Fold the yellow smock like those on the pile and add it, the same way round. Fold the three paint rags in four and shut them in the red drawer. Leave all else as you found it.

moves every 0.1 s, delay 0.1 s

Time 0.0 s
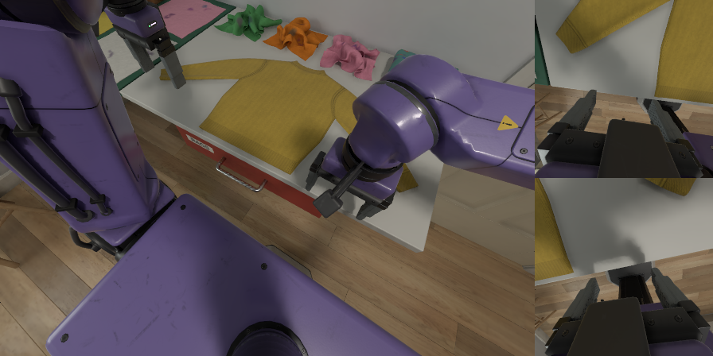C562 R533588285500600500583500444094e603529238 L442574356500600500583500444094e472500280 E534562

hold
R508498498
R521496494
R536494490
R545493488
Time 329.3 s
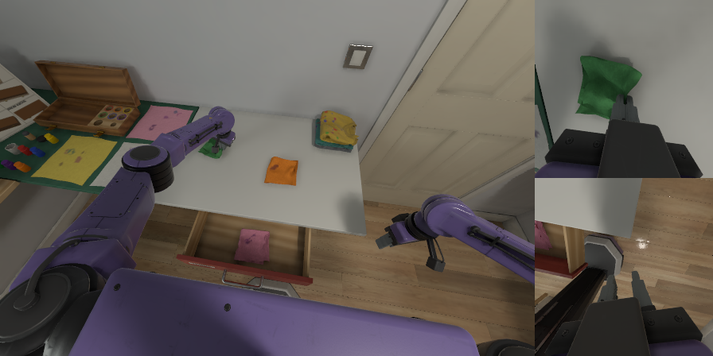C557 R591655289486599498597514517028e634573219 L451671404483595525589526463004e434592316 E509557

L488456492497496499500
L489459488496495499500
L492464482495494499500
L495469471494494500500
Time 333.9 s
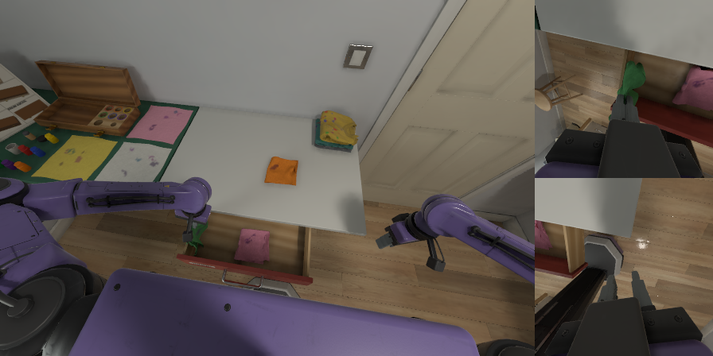C557 R591655289486599498597514517028e634573219 L436667310470595498594529482004e380580287 E509557

L503530505503500502500
L509529503504500501500
L518525500504501501500
L526522496504501501500
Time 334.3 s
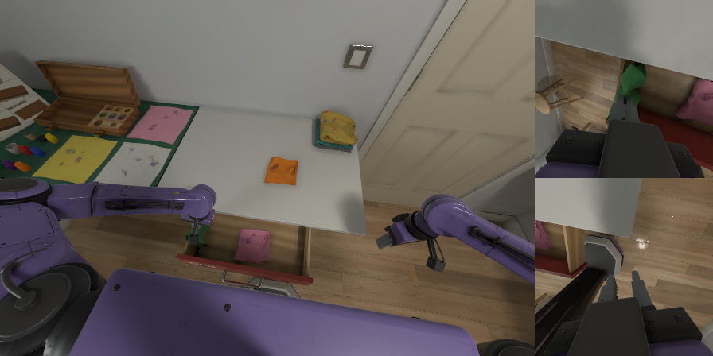C557 R591655289486599498597514517028e634573219 L436678313467595502593532484004e384585291 E509557

L530519496
L529518495e525519517
L526517496
L523516496
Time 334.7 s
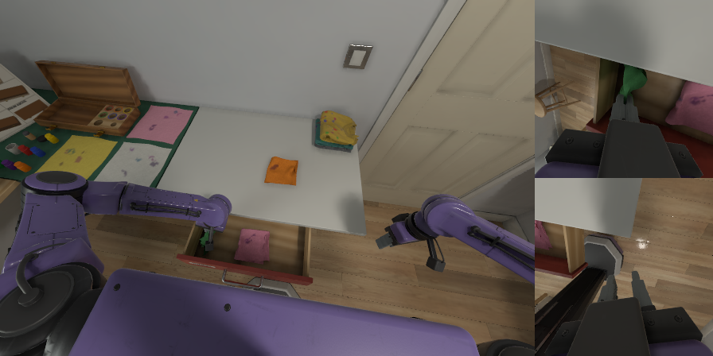C557 R591655289486599498597514517028e634573219 L445685311466594505593534484004e393591299 E509557

L520514498
L518512498
L512508499
hold
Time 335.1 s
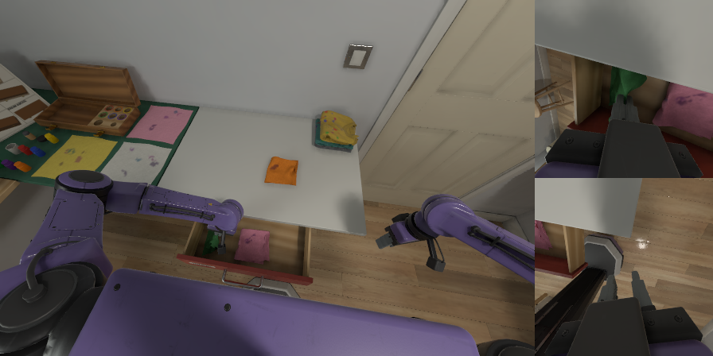C557 R591655289486599498597514517028e634573219 L454692310466594505593534484004e401596302 E509557

hold
hold
hold
hold
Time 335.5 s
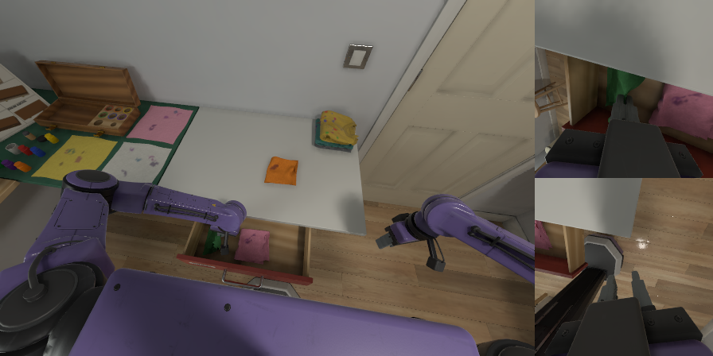C557 R591655289486599498597514517028e634573219 L455692310467594505593534484004e402597303 E509557

L504504499501500501500
L509508498501500502500
L513512497501500503500
L515514498501499504500e523515506
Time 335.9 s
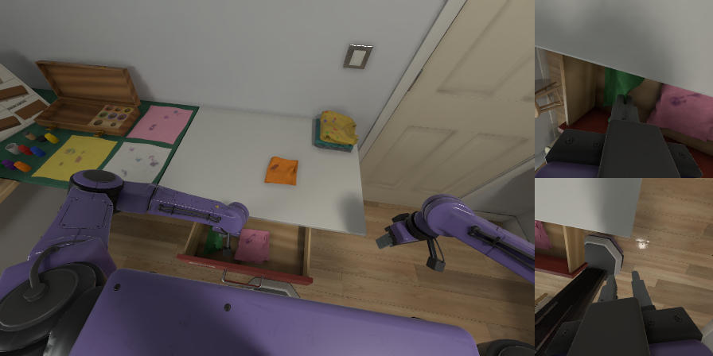C557 R591655289486599498597514517028e634573219 L457694310466594506592535484004e404598304 E509557

L516516498501500504500e525516505
L516517498501500504500e526517504
L516517497501500504500e526515503
L515517497500500503500
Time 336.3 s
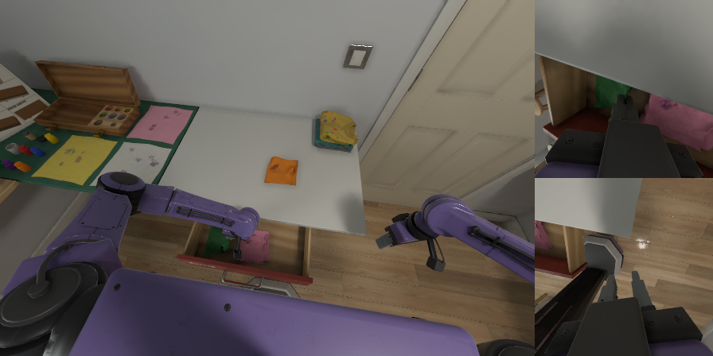C557 R591655289486599498597514517028e634573219 L463700309460591507590540485004e413603306 E509557

L514515498500500502500
L511513498500500502500
L507508498
hold
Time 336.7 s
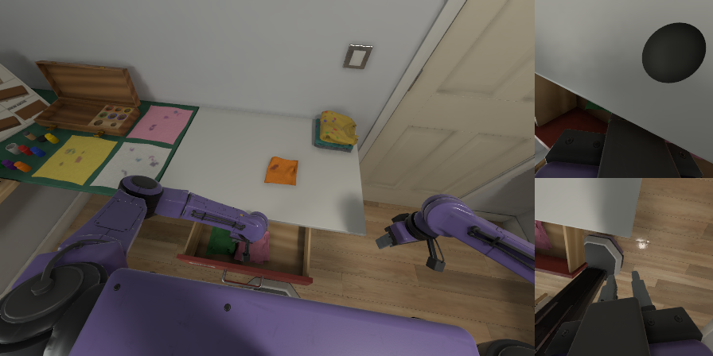C557 R591655289486599498597514517028e634573219 L468706308457590507589543485004e422608306 E509557

hold
hold
L501499500500500498510
L504498500500500496518
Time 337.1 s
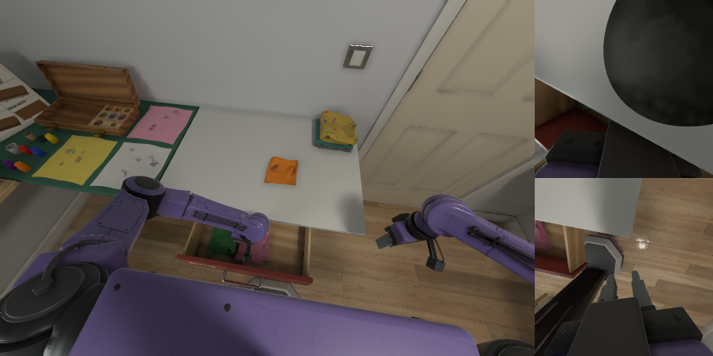C557 R591655289486599498597514517028e634573219 L468706307457590507589543485004e423609306 E509557

L508497498499500493500
L511496495499500491500
L514497493498500490500e489500496
L516498492498500489500
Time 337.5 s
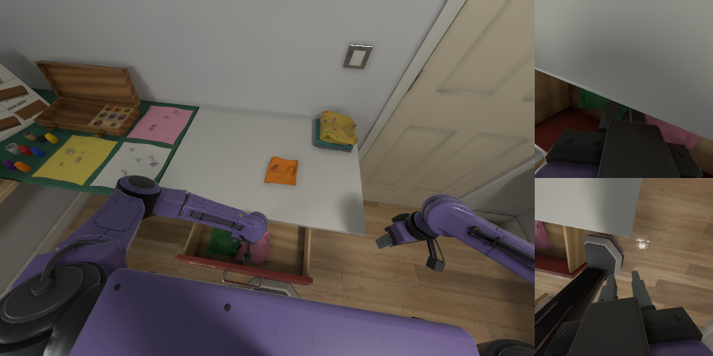C557 R591655289486599498597514517028e634573219 L471705306465594506592535485022e420608306 E509557

L517499490498500489500
L517499489498500489500
L517499490499500491500
L516496492499500493500
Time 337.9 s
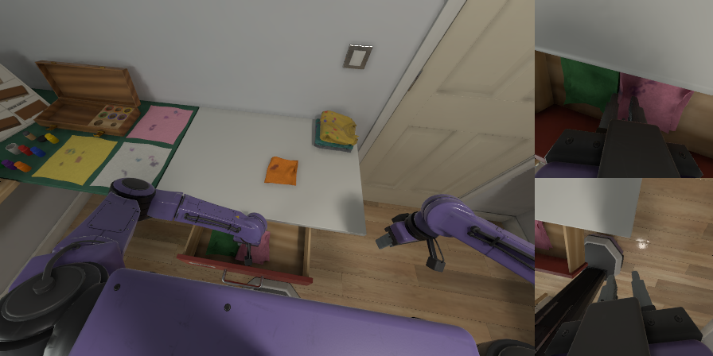C557 R591655289486599498597514517028e634573219 L477705303478598503596522484022e417608305 E509557

L513487495499500493500e493497499
L511475498499500491500e485491499
L508465500498500490500e478485499
L505460501498500490500e476480500
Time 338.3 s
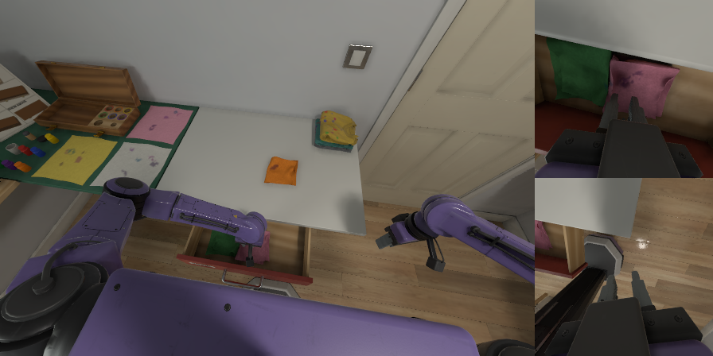C557 R591655289486599498597514517028e634573219 L482699301488599502598512484022e415607304 E509557

L503460502498500491500e477480499
L503465503499500493500e481484498
L502478502499500496500e489490499
L501490501
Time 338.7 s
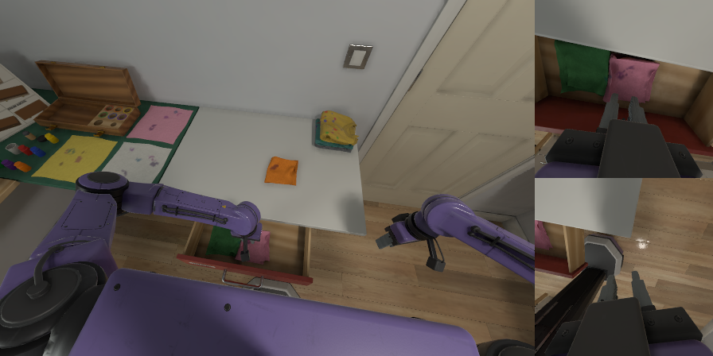C557 R591655289486599498597514517028e634573219 L484685302499600501599501483022e406600304 E509557

hold
L500500501500500500500
hold
L499499500500500500504
L499488501
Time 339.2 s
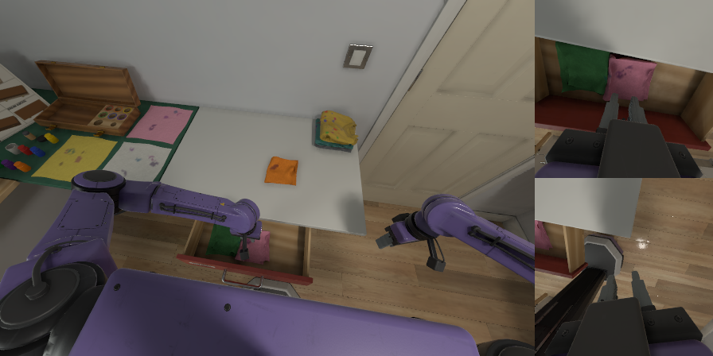C557 R591655289486599498597514517028e634573219 L484683302500600500599500483022e405599304 E509557

L500476503500500500507
L501468507
L502467510500500500505e496484504
L504470515e498486504
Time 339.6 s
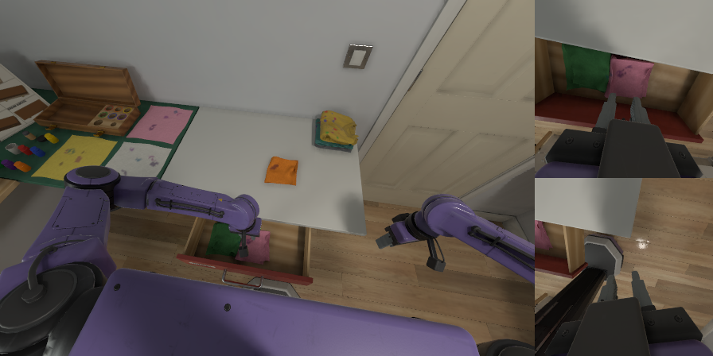C557 R591655289486599498597514517028e634573219 L484677303500600500599500483029e404595305 E509557

L505473521500501499504e500488504
L508476530e504487507
L512478539499501498505e508490508
L515482547499501498500e513492510
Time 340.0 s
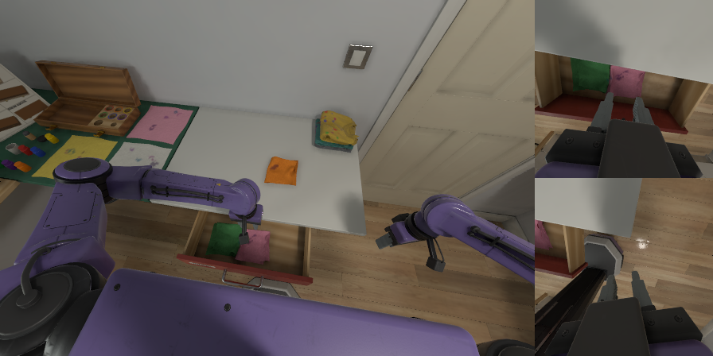C557 R591655289486599498597514517028e634573219 L486666310501600500598499483038e404590307 E509557

L516487551499502498500e516496510
L515493553500502498500
L515497552500501498500
L514501552500501497500e522503509
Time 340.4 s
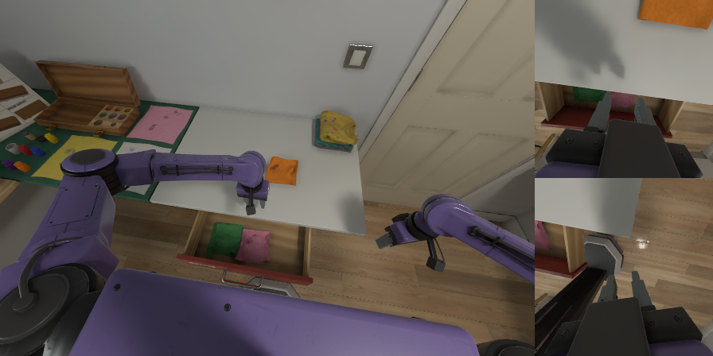C557 R591655289486599498597514517028e634573219 L491661328503600499598496481043e410588311 E509557

L514502552e524506508
L513504552500501497500e527506508
L513505551e530506507
L512507549501500498500e531507506
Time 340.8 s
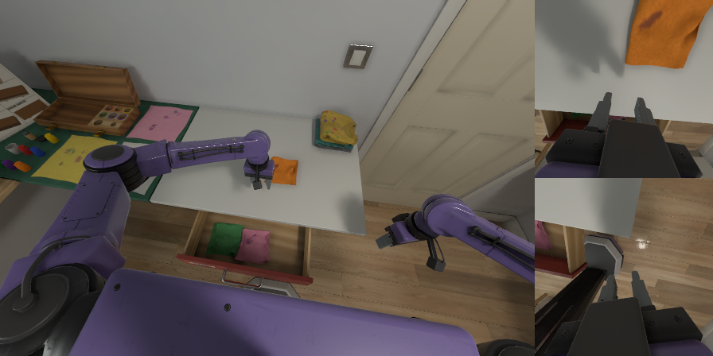C557 R591655289486599498597514517028e634573219 L497661347506600498598493480043e419589314 E509557

L512509546501501498500e534508505
L511513545501501498500e539509504
L511518542501501498500e543510501
L508524532
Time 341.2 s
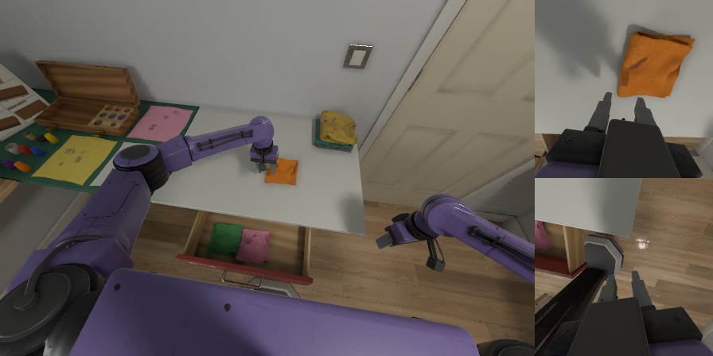C557 R591655289486599498597514517028e634573219 L501664363509600497597491479043e432592316 E509557

L505526520501501499500
L502524510
L500520503
L500517500
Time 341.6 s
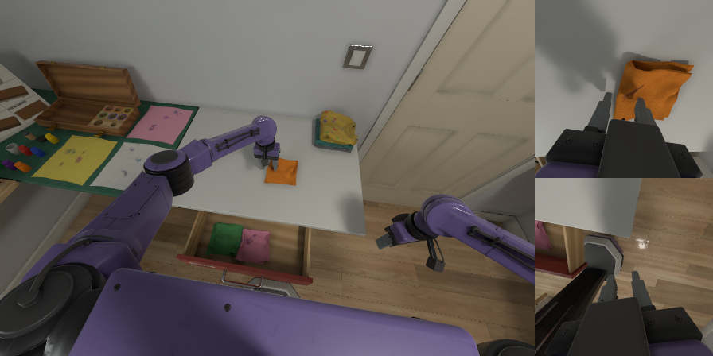C557 R591656289486599498597514517028e634573219 L504673374510599496597489478043e445595315 E509557

L499515500
L500511500
L500505500
L501502500
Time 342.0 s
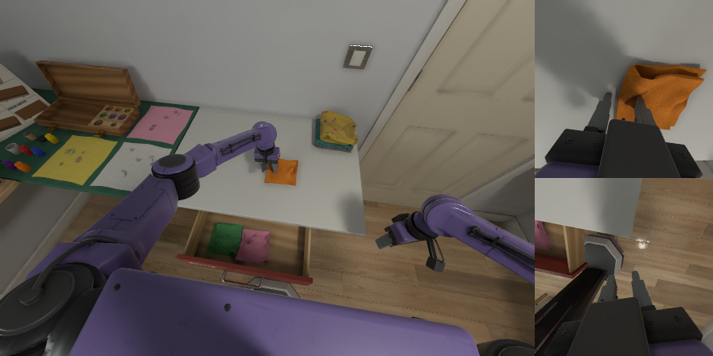C557 R591655289486599498597514517028e634573220 L504678374510599497597489477043e448597314 E509557

L502502500500500499493
L503502499500500498500
L504502499499500497493
L505502499499500496500
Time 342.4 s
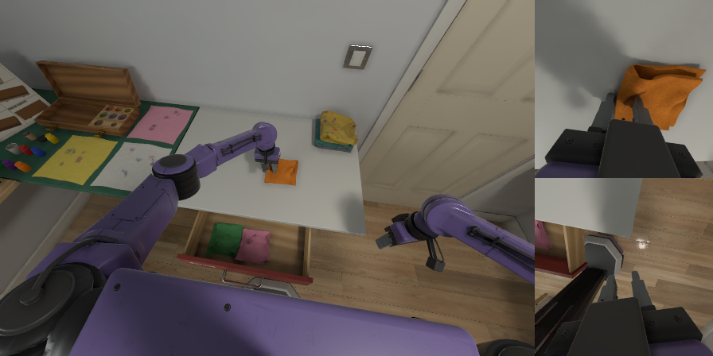C557 R591655289486599498597514517028e634573220 L505678374511599498597489477036e448597314 E509557

L505502499499500496494
L506502499499500495500
L505502499499500495490
L506503499499500495490
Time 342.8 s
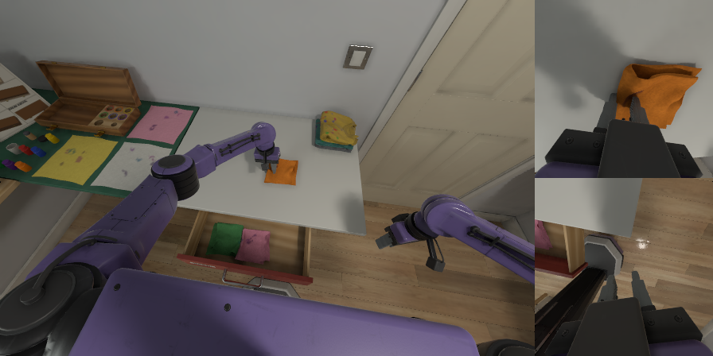C557 R591655289486599498597514517028e634573220 L505678374515599497596485478026e447598314 E509557

L505502499499500495497
L506503499499500494500
L506503499499500494495
L506504499499500495500
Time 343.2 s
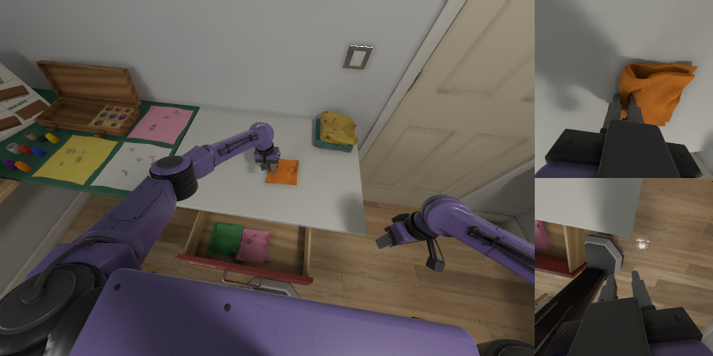C557 R591655289486599498598514517028e634573220 L507678374520598495595479478015e446599314 E509557

L505504499499500496494
L505504499499500497494
L504504499499500498495
L504504499500500499495
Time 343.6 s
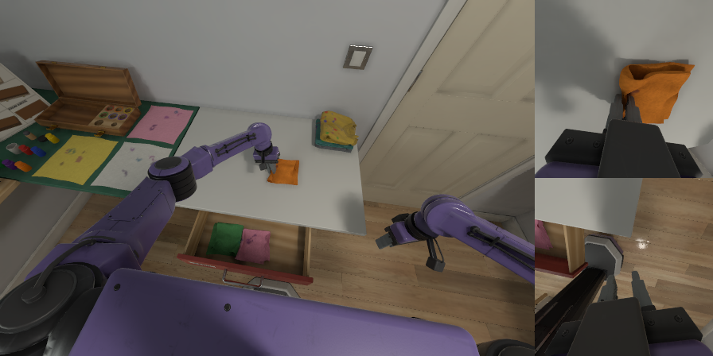C557 R591655289486599498598514517028e634573220 L508678374524597495594475478009e445599314 E509557

L504504499500500499495
hold
hold
hold
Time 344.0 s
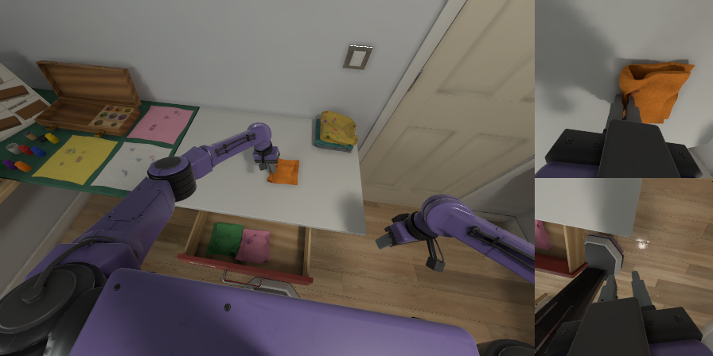C557 R591655289486599498598514517028e634573220 L507678374524597494594475478009e445599314 E509557

L503503500
L502502500
L501501500e497505499
L500500500
L500499500
L501497500
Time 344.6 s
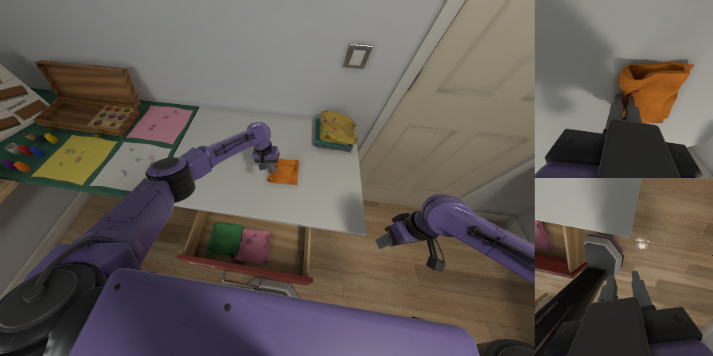C557 R591655289486599498597514517028e634573219 L507678373525597494594474478009e444600313 E509557

L503488499
L506478498
L508469497
L508465495
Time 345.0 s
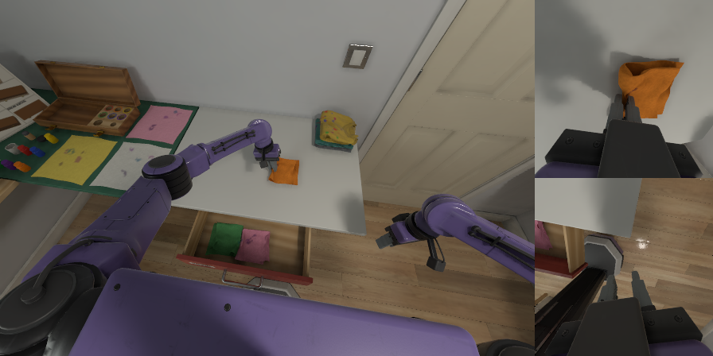C557 R591655289486599498597514517028e634573219 L508674373525597494594474478009e442598314 E509557

L508460494e489485505
L507458492499499500500e488485504
L508458489e489485504
L509462485500498500500e488485504
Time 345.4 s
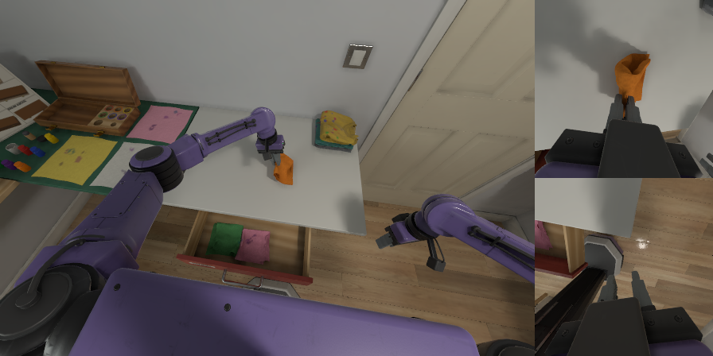C557 R591655289486599498597514517028e634573219 L512658370525597495594474479009e438593316 E509557

L509467475e483487502
L509472464e480488501
L508477453499499500500e477490499
L508482445e478492498
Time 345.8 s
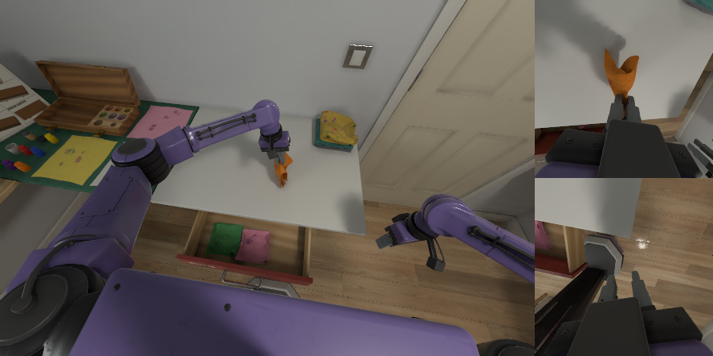C557 R591655289486599498597514517028e634573219 L515646360525597496595474480009e432587317 E509557

L508490442499499500500e480495497
L508495443e484497497
L509499443499499499500e490498498
L509500443e493500498
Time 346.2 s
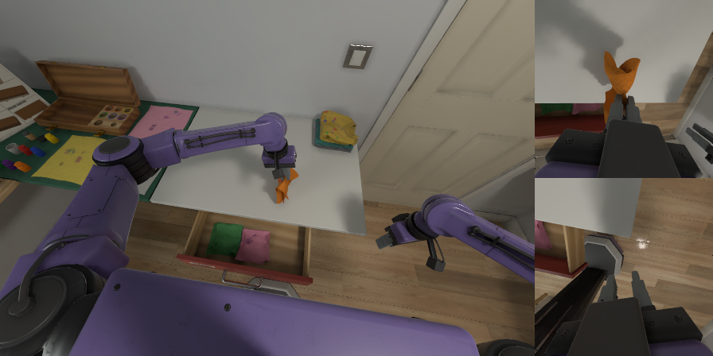C557 R591655289486599498597514517028e634573219 L518642340526597496595474482009e424585316 E509557

L509500443499499499500e496500499
L509501444499499499500e500500500
L510501446499499499500e503501501
L510502447e507503501
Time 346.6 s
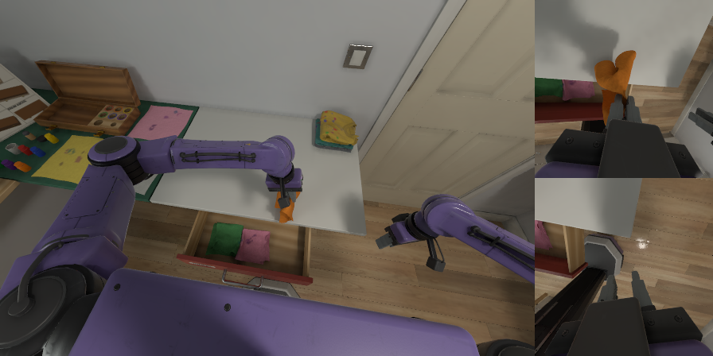C557 R591655289486599498597514517028e634573219 L521642319527596496595473483009e422585316 E509557

L511505447499500499500e511504502
L512510448499500499500e514507502
L511515459499500498500e514512500
L509519473e510513499
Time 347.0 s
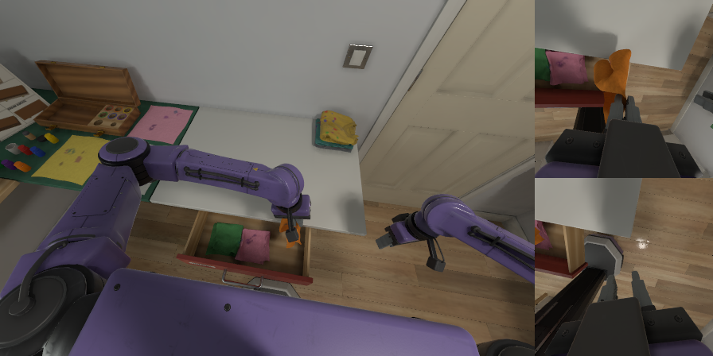C557 R591655289486599498597514517028e634573219 L525645300528596496595472484009e426586317 E509557

L507525487e507517497
L505531495500500499500e504520495
L504535499500500498500e502522493
L502535500e500520493
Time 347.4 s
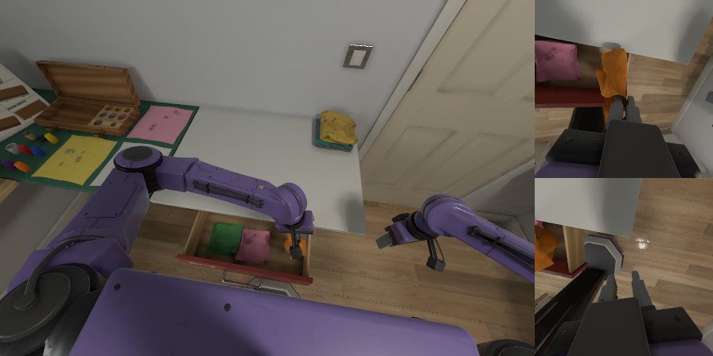C557 R591655289486599498597514517028e634573219 L527654295529595495594470484009e429592316 E509557

L500524500e499515494
L500511500e499507497
hold
hold
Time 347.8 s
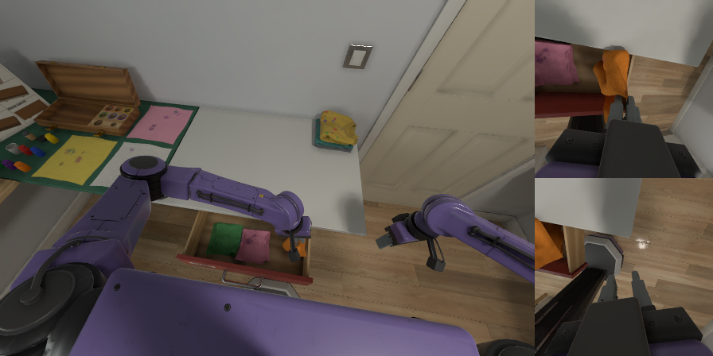C557 R591655289486599498597514517028e634573219 L528663295531595495594469484009e429598313 E509557

hold
hold
hold
hold
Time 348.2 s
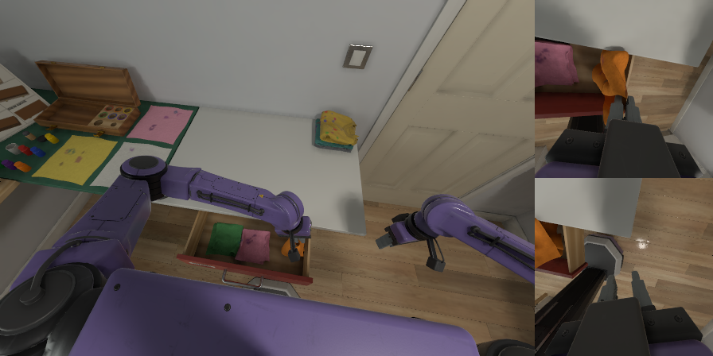C557 R591655289486599498597514517028e634573219 L528663295531595495594469484009e429598313 E509557

hold
hold
hold
hold
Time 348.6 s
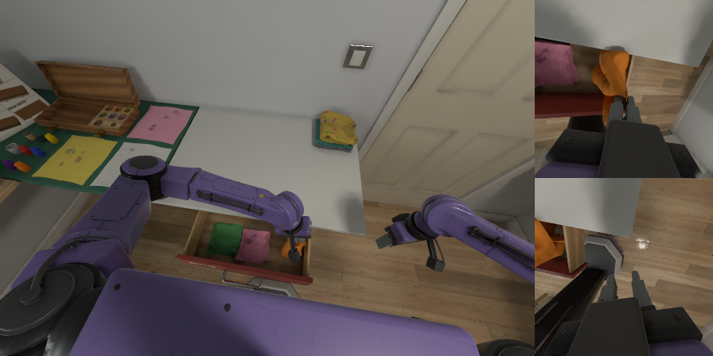C557 R591655289486599498597514517028e634573219 L528663295531595495594469484009e429598313 E509557

hold
hold
hold
hold
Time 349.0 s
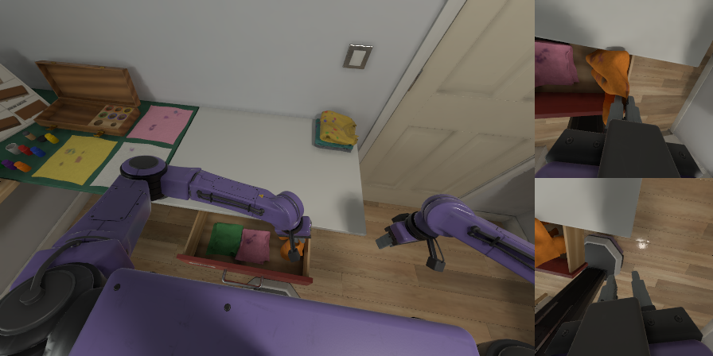C557 R591655289486599498597514517028e634573219 L528663295531595495594469484009e429598313 E509557

hold
hold
hold
hold
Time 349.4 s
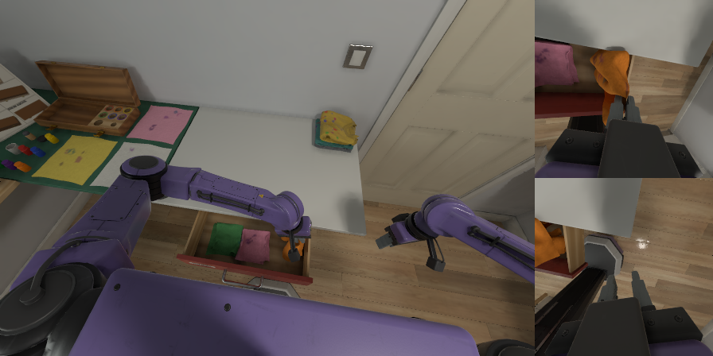C557 R591655289486599498597514517028e634573219 L528663295531595495594469484009e429598313 E509557

hold
hold
hold
hold
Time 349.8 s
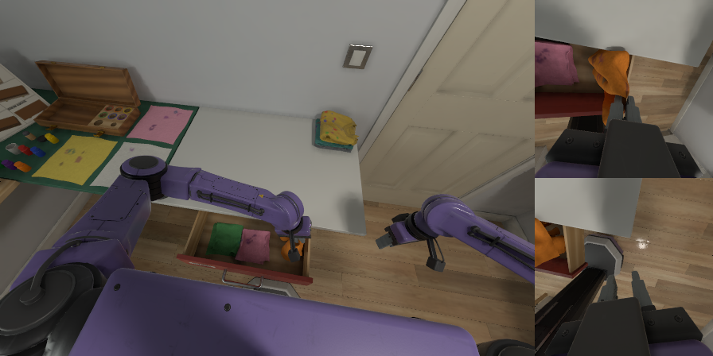C557 R591655289486599498597514517028e634573219 L528663295531595495594469484009e429598313 E509557

hold
hold
hold
hold
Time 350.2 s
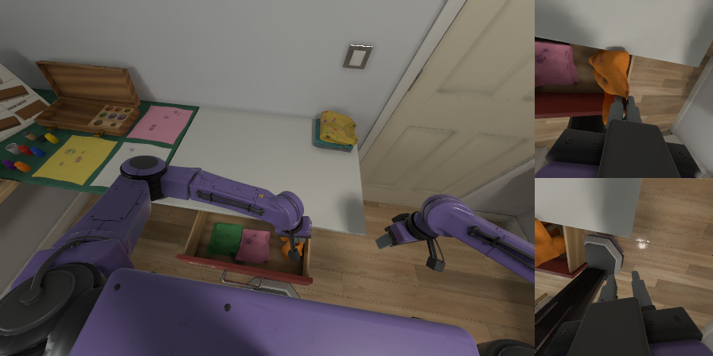C557 R591655289486599498597514517028e634573219 L528663295531595495594469484009e429598313 E509557

hold
hold
L499500492
L498501484
